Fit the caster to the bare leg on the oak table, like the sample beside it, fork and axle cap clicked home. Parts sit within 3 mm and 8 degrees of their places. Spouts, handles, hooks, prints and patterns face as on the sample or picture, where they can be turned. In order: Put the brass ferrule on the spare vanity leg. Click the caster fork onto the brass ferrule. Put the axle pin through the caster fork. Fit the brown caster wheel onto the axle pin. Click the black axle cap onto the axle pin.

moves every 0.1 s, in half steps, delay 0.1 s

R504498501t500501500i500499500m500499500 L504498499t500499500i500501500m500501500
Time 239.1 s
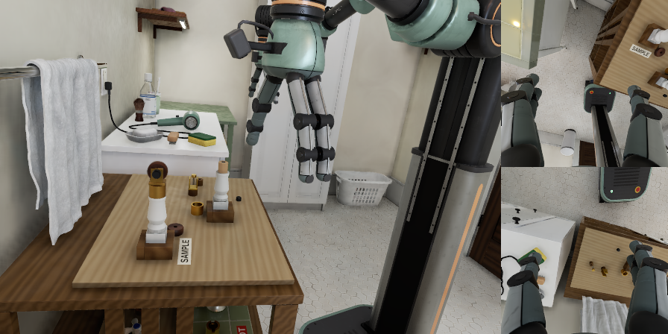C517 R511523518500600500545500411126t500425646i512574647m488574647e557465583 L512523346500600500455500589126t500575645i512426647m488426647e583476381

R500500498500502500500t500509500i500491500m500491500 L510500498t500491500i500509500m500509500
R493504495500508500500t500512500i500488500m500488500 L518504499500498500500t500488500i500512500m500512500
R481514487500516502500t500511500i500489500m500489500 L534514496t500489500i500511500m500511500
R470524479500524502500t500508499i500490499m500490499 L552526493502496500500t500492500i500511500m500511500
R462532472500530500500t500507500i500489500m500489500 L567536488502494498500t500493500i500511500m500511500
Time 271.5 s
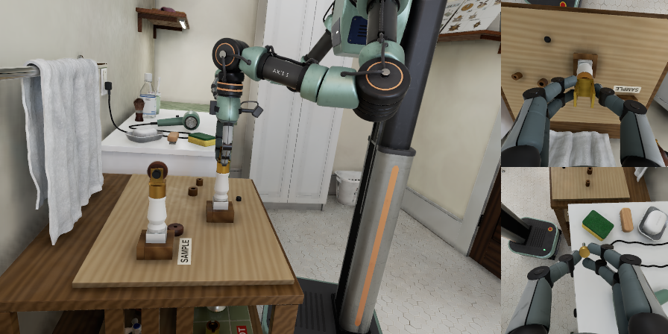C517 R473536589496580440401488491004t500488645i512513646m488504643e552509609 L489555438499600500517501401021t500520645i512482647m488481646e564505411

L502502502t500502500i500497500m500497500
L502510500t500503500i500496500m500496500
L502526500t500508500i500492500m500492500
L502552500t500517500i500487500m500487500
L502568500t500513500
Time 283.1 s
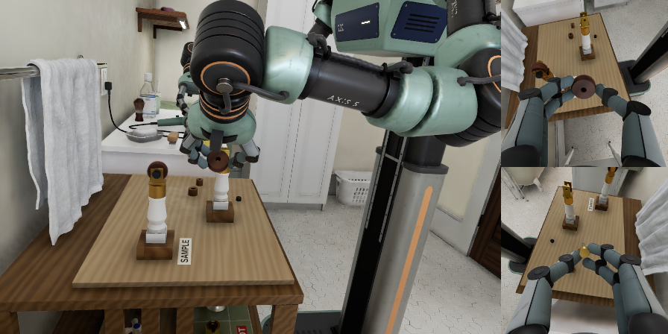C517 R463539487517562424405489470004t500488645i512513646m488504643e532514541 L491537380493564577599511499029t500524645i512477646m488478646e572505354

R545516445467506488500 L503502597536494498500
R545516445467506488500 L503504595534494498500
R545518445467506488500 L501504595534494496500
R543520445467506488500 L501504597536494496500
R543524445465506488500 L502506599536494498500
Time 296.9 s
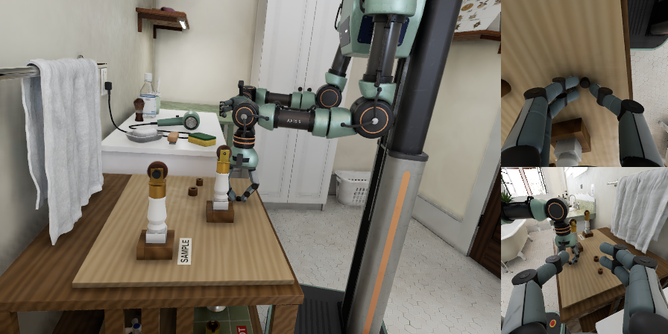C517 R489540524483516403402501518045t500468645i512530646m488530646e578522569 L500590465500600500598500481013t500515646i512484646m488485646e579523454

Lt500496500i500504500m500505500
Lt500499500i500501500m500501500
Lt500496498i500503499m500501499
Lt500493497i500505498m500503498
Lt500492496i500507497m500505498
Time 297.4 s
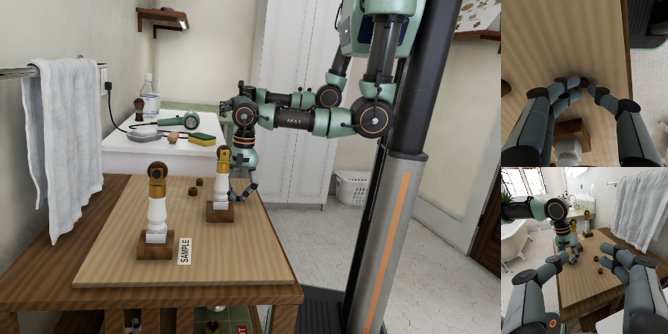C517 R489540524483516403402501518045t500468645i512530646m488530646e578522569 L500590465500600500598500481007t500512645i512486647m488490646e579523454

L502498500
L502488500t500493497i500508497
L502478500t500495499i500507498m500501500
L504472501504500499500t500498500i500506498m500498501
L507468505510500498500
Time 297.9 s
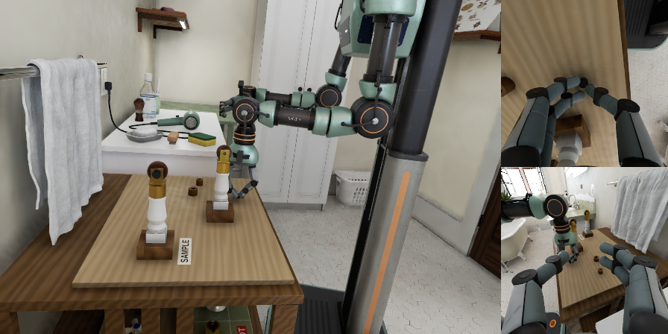C517 R489540524483516403402501518045t500468645i512530646m488530646e578522569 L500586465500600501598500481003t500510645i512485647m488494645e579523454

L514466512518500499500t500497499i500507498m500499501
L522466520524500500500
L527464526528500499500
L532462531530500499500
L532466529530500499500
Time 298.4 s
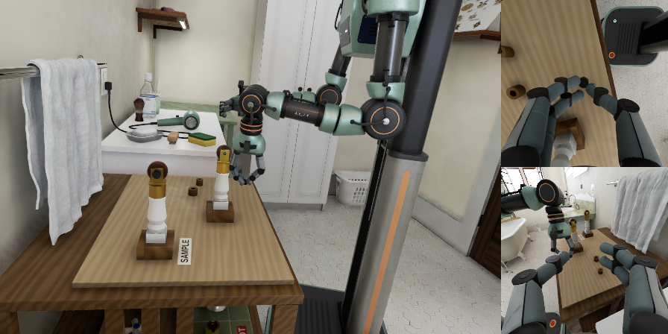C517 R489540524483516403402501518045t500468645i512530646m488530646e578522569 L506577472500597523598504481004t500510645i512486647m488492646e585522446

L527470528528500497500
L520478519520500498500
L512486512512500500500
hold
L502498502
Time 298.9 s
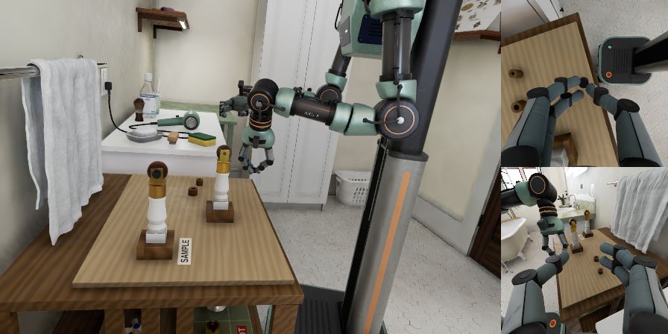C517 R489540524483516403402501518045t500468645i512530646m488530646e578522569 L510572477501592538598507482004t500510645i512486647m488492646e588521441

hold
hold
B500504504
B500515517
B500530535
L500500490502500500500 B499543550
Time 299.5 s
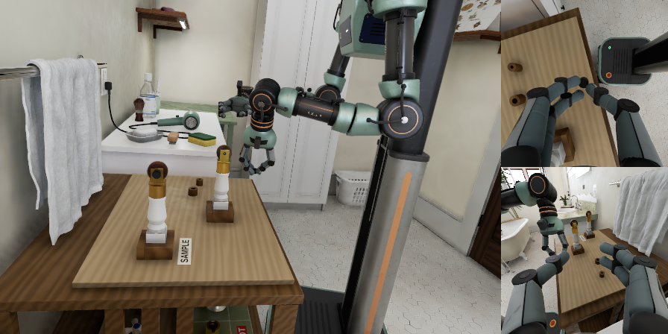C517 R488540514488516402401501513045t500468645i512530646m488530646e574522562 L511571468499593537599506487004t500510645i512486647m488492646e591521434

L501502486 B499553560
B498556564
L504498497 B498552560
Li500508497m500501499 B499541548
B500528534
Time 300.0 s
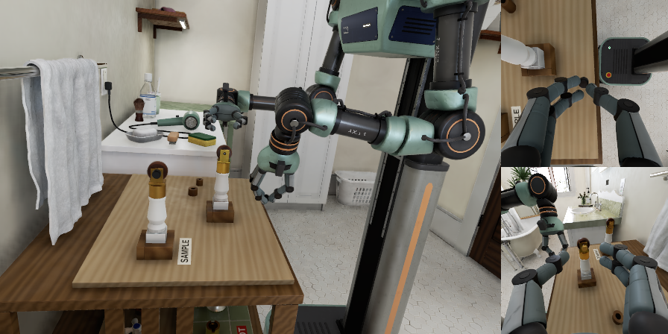C517 R487540458510517402400501491045t500468645i512530646m488530646e560522528 L520572419491592538599506509004t500510645i512486647m488493646e605521406

B500512516
hold
hold
hold
hold
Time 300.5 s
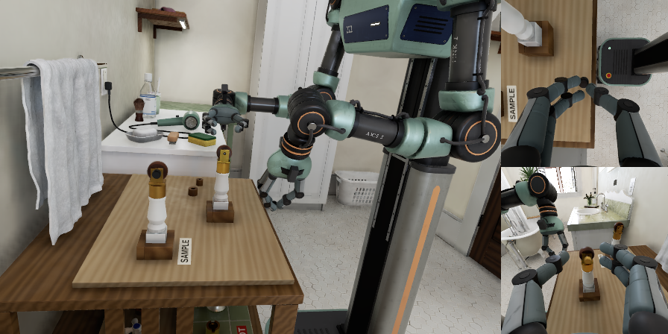C517 R488540456512516402401501488045t500468645i512530646m488530646e559522524 L522572416490593537599506512004t500511645i512486647m488494645e607521404

hold
hold
hold
hold
R496504503498500500500 L496494503504500501500
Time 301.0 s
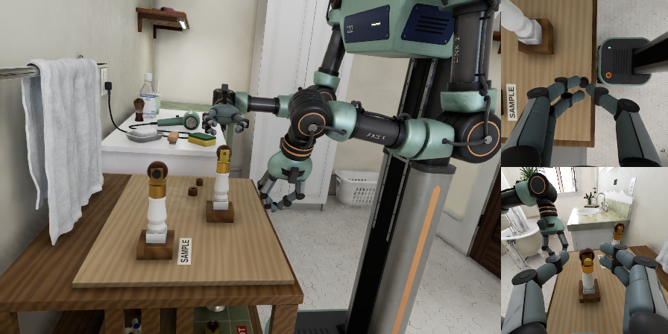C517 R488540454512516402401501488045t500468645i512530646m488530646e559522524 L522572415490592537599506512004t500511645i512486647m488494645e607521404

R489512498494500501500 L492492503510500500500
R481524493490498500500 L484486503518500501500
R472536491487496498500 L476480504527500503500
R466542490486498499500 L470476505535500504500
R466538490484498501500 L469476508537500501500
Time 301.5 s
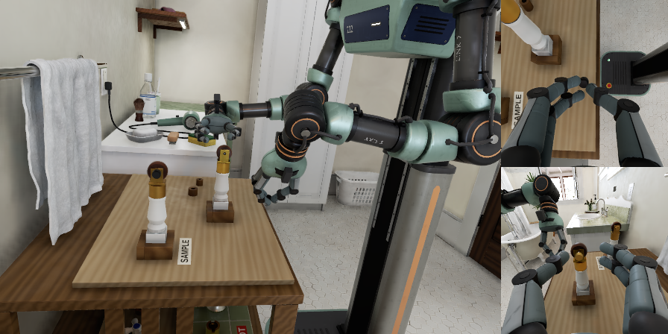C517 R481547452514506401401501486045t500468645i512530646m488530646e548520522 L516568417488583555599506513004t500511645i512486647m488494645e603521393

R477528494488498500500 L469474508539500503500
R489516498494500499500 L467472508539500503500
R498508500 L469472510537502503500
L469472510537500503500
L469474510537500503500
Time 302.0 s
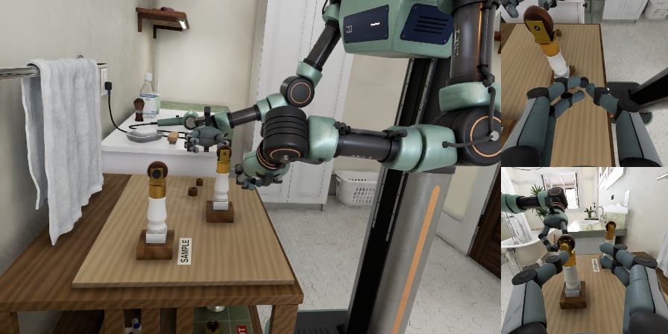C517 R478552451515500401401500485045t500468645i512530646m488530646e540517520 L507560419486558580599504514004t500511645i512486647m488493645e594520384

L467476510539500503500
L467476510537500503500
L467476510537500503500
L468476512537500503500
L468478512537500503500
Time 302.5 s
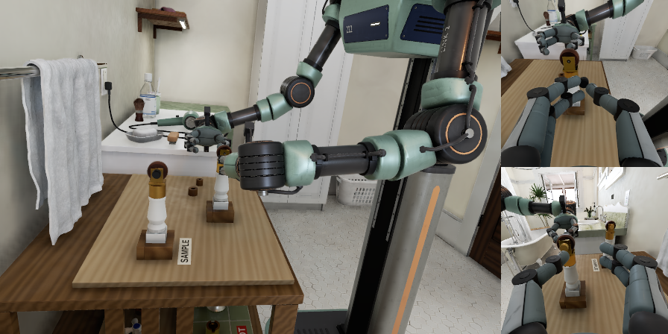C517 R478552451515500401401500485045t500468645i512530646m488530646e540517520 L497553422485525596599502515004t500511645i512486647m488493645e582519384

L470480512535500502500
L474482511531500503500
L481488509523500502500
L491496506513500502500
L498498502
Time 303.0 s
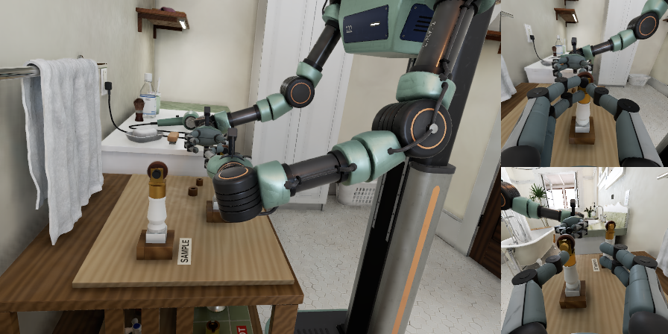C517 R478552451515500401401500485045t500468645i512530646m488530646e540517520 L491549424485501599599500515004t500511645i512486647m488493645e571518387

L500498502502500500500
hold
hold
R505496493 L503504504
R507496484498498500500 L506512509498498500500
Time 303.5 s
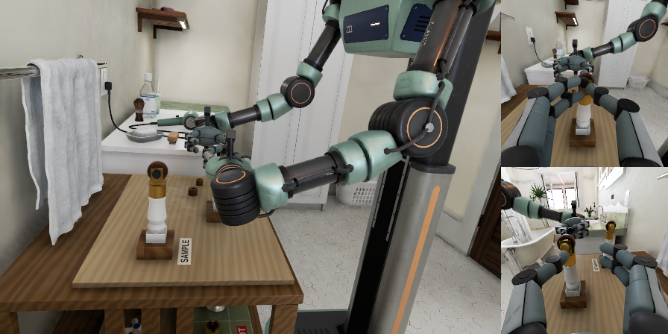C517 R478552451515500401401500485045t500468645i512530646m488530646e540517520 L490550424485500599599500515004t500511645i512486647m488493645e570518387

R508496478 L506516513
R507498481 L507516515498498500500
R507500482 L502510514
R506500487 L501502514
L500498512
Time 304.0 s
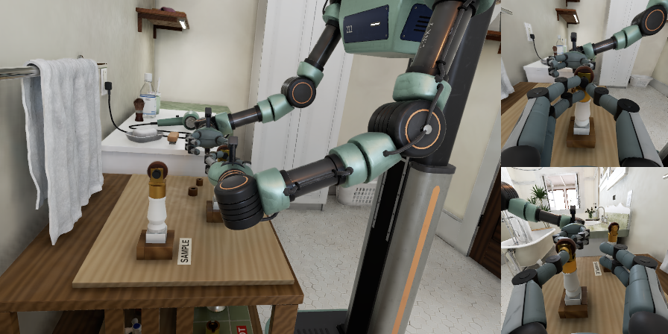C517 R479552446516499401401500484045t500468645i512530646m488530646e541517517 L491553428483501599599500517004t500511645i512486647m488493645e571519390

R502498500 L502498510
L501498508
L501498506
L501498504
hold
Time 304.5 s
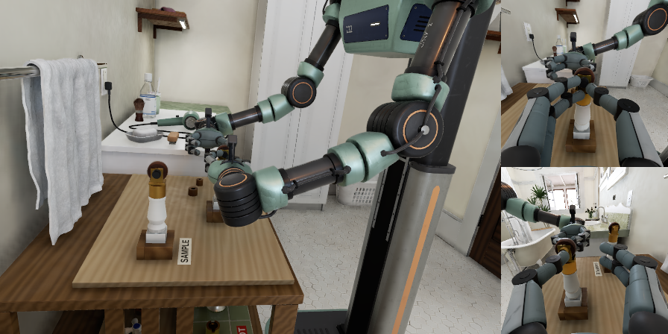C517 R479552445515499401401500485045t500468645i512530646m488530646e541517517 L491553430483501599599500517004t500511645i512486647m488493645e571519391

L502498502
hold
hold
hold
Lt500498499i500504498
L503498504t500501500i500501500
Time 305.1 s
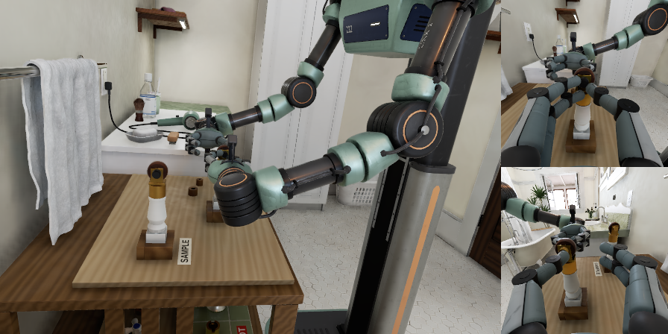C517 R479552446516499401401500484045t500468645i512530646m488530646e541517517 L491553430483501599599500517004t500511645i512486647m488493645e571519391

Lt500501500i500498500m500498500
L502498502t500502500i500497500m500497500
L501498496t500503500i500496500m500495500
L502498489t500509500i500492500m500491501
L505498481t500517500i500485500m500482502
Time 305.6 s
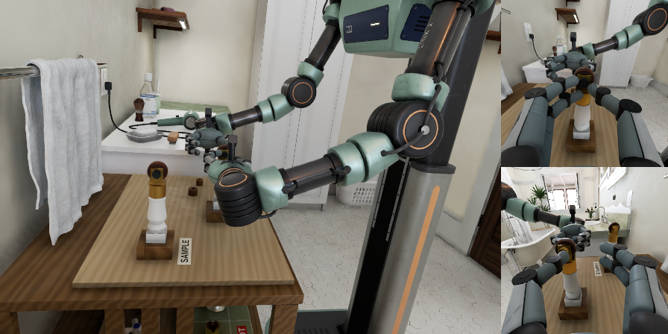C517 R479552446516499401401500484045t500468645i512530646m488530646e541517517 L491553429483501599599500517013t500516646i512482647m488489645e571519390

L502496477t500516500m500482502
L491494481i500492500m500486501
L477494488500502500500
L471496495
L469494499500502500500
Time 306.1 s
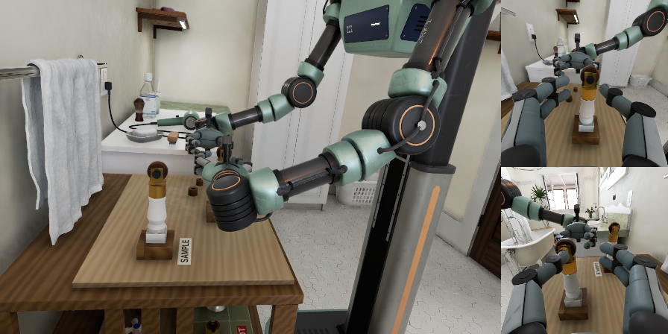C517 R479552445515499401401500485045t500468645i512530646m488530646e541517517 L487553424484501599599500516044t500531646i512470647m488470647e565517388

L476494500m500499500
L482494499500502500500
hold
hold
hold
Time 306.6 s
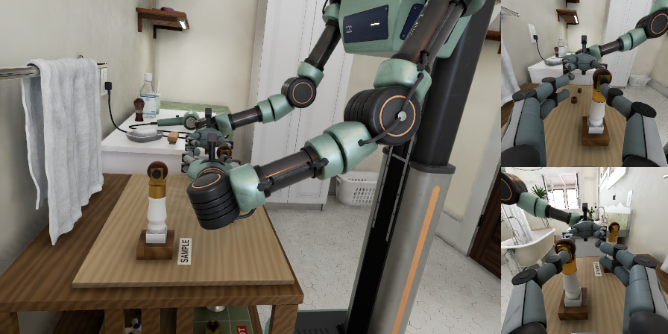C517 R479552445515499401401500485045t500468645i512530646m488530646e541517517 L482552424485501599599500515045t500531646i512470647m488470647e558515388

hold
L499498508
R502498498 L499498516
R503498493 L499498518
R502498489 L501498514
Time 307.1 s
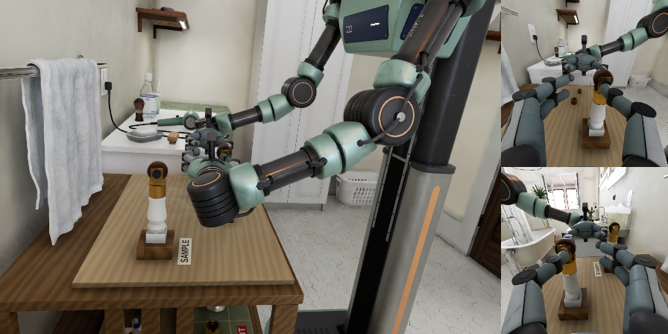C517 R479552445516499401401500484045t500469645i512530646m488530646e541517516 L482552426485501599599500515044t500531645i512470647m488470647e559515389

R503498483500498500500 L499498518500502502500
R506498477 L498498523
R505498471500500500500t500499501 L497500529502500500500t500502501
R506498464500500502500t500498502 L496500535t500503502
R505498462 L495498540500498500500t500505503
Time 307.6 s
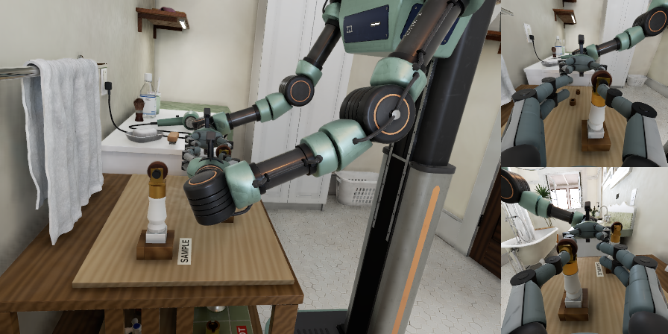C517 R480552444520500402402500480043t500470643i512530646m488530646e538515516 L482552427489500599599500511040t500527643i512470647m488470647e556514389

R507498460498504500500t500497503 L493498540t500507504
Rt500496504 L493500540502496502500t500509504
R507498460 Lt500510505
Rt500495505 Lt500511505
hold
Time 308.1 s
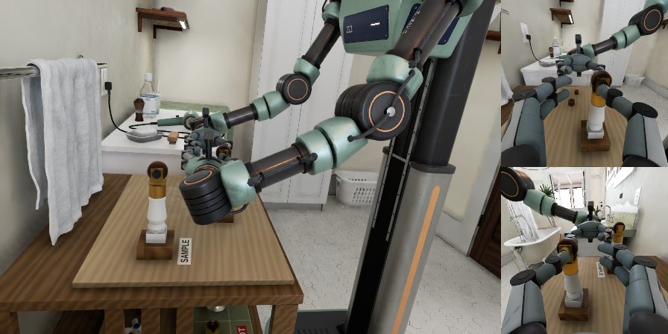C517 R480552444522500402402500478045t500469644i512530646m488530646e536515515 L482552427491501600600500509042t500529644i512470647m488470647e554513389

R507498462 L497498537t500510505
R506498475498512500500t500498504 L498498525500490500500
R504498491498514500500 L501500508500488500500t500508504
R504498501t500502502 L505500495502488502500
R503498508500512502500t500504500 L506500487t500501501
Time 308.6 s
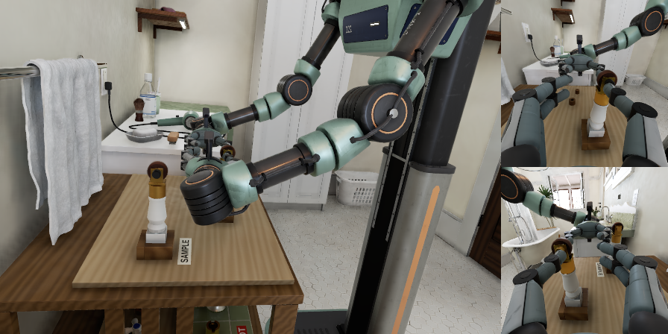C517 R479552445519499402402500481049t500464648i512530646m488530646e538516516 L482552426488500599599500512051t500538648i512470647m488470647e556514389

R501500508t500504499 L504500487t500498500
Rt500503498 Lt500494498
Rt500502497 Lt500493497
L502498500500498500500
Rt500500499
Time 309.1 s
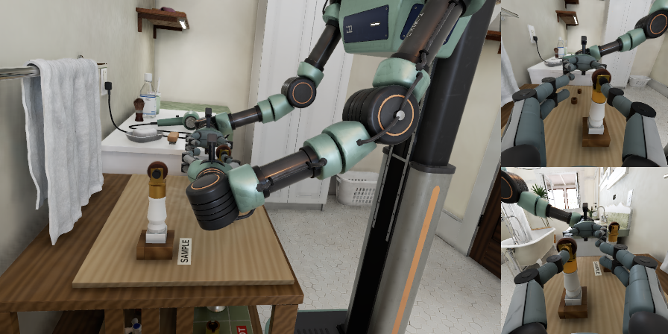C517 R479552446515500401401500485044t500469646i512530646m488530646e541517517 L482552424485500599599500515045t500532646i512470647m488470647e558514388

hold
hold
hold
hold
R500498512 L503498491
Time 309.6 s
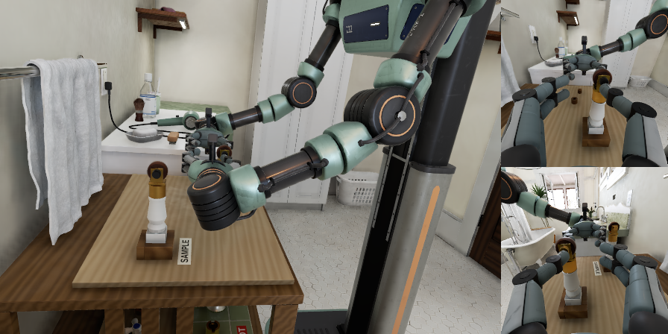C517 R479552446515500401401500485045t500468645i512530646m488530646e541517517 L482552424485500599599500515045t500531645i512470647m488470647e558514388

R500496522 L504498479
R498496535 L508498466
R498496545 L511496459
R505490552 L518488454
R515480550 L527478457
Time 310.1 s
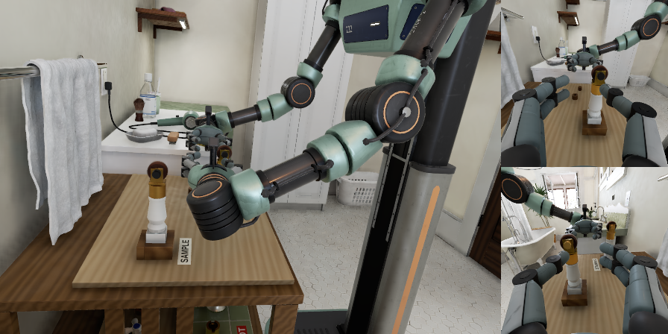C517 R478551456515500401401500485045t500468646i512530646m488530646e542518523 L485551414485500599599500515045t500531645i512470647m488470647e559513382

R529468546 L540468462
R536460540 L545462469
R530466531 L537468479500500500500
R518480521 L522478488
R506492509 L509490496
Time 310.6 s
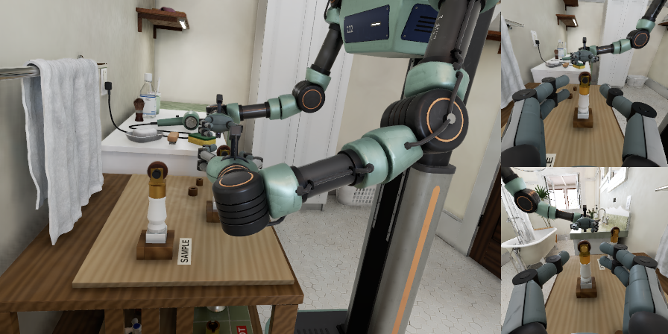C517 R485543466515500401401499485045t500468646i512530646m488530646e552521532 L494543407485500599599501515045t500531645i512470647m488470647e572515376

R500498502
hold
hold
hold
R504498501
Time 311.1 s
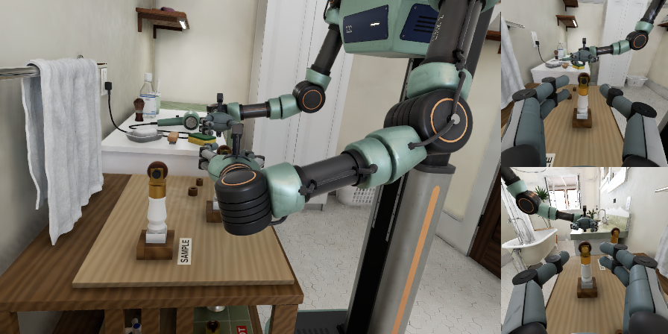C517 R485543466515500401401500485045t500468646i512530646m488530646e552521532 L494543407485500599599500515045t500531645i512470647m488470647e572515376

hold
R502498502 L502498502
hold
hold
hold
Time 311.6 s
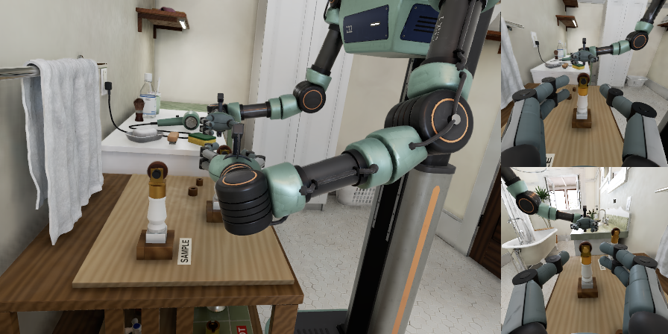C517 R485543466515500401401500485045t500468646i512530646m488530646e553521532 L494543407485500599599500515045t500531645i512470647m488470647e572515376

hold
hold
hold
hold
hold
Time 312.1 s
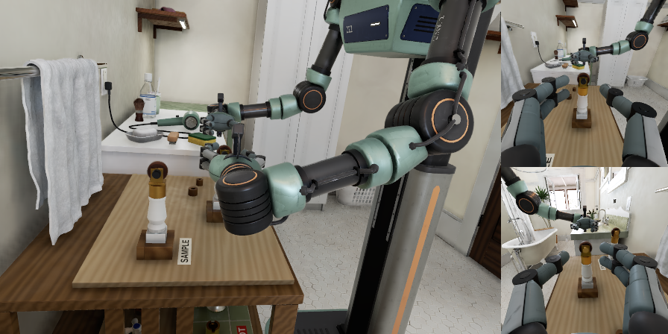C517 R485543466515500401401500485045t500468646i512530646m488530646e553521532 L494543407485500599599500515045t500531645i512470647m488470647e572515376

done
